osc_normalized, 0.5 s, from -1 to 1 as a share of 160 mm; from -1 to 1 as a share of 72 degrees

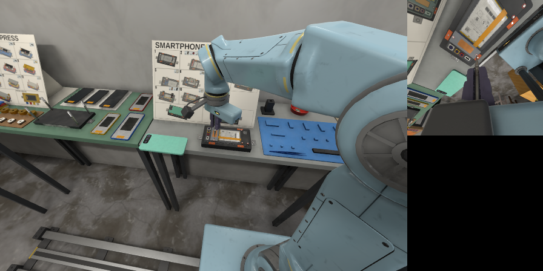R 388 212 101, 0 -1 -100, -60 -80 1, 7. Base. Head 8 46. Camera 20 196 426, 69 10 -72, 14 -99 0

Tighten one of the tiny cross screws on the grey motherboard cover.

[-0.020, 0.009, 0.000, -0.004, 0.004, 0.736, 0.99, 0.000, 0.000, 0.000, 0.000, 0.000]
